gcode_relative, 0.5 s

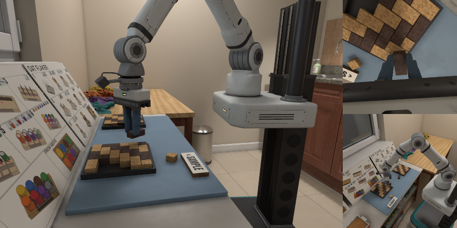R 506 315 81, 0 0 -100, 71 -70 0, 24. Camera 432 945 278, -6 -97 -23, -100 6 1

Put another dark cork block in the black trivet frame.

G91 G1 X21.3 Y84.0 Z-1.0 A0.1 B0.3 C-21.0 S0.3
